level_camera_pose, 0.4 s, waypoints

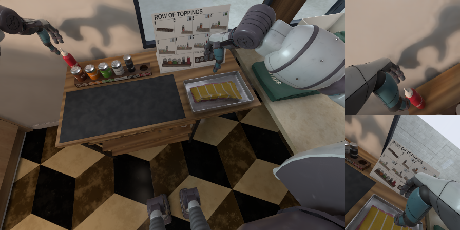R 183 465 501, 1 100 0, -22 0 98, 63, tips 22 16 154, 34 100 155, 10 100 155. L -593 483 636, -2 100 9, 22 9 -97, 58, tips 21 -19 153, 33 -97 155, 9 -97 154. Base. Camera 1421, 0 90 44, 100 0 0
R546616375501600500478500598063t500500500i500500500m500500500 L352621409498600509522509403058t500500500i500500500m500500500 B500500500

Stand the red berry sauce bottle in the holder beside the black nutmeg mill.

L352639409498600509523509403058m500501500
